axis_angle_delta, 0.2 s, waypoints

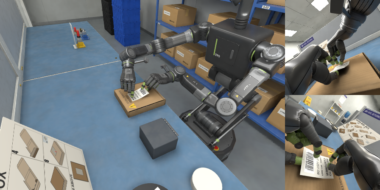R 693 -60 857, 16 35 -93, 39 84 38, 0, tips 15 38 124, 16 56 126, 6 44 74, -10 40 66, -21 39 59. L 615 -63 866, 79 -4 -62, -62 -13 -78, 10, tips 15 -28 124, 15 -63 125, 6 -44 67, -10 -41 59, -22 -40 54. Base. Camera 981 538 1386, -40 -67 -62, -87 49 2

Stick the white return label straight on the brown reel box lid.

right position: -0.1 -0.1 -0.6; rotation: -0.62 0.77 0.11 0.4; gripper: 0.9; thumb: 0.2 -1.2 0.2; index: 0.0 0.0 0.0; middle: 0.0 0.0 0.0; ring: 0.0 0.0 0.0; little: 0.0 0.0 0.0
left position: -1.2 0.1 0.2; rotation: 0.68 0.73 0.00 0.6; gripper: 1.5; thumb: 0.2 0.4 0.1; index: 0.0 -0.1 0.0; middle: 0.0 -0.1 0.4; ring: 0.0 0.1 0.4; little: 0.1 0.1 0.4
base: 0.0 0.0 0.0
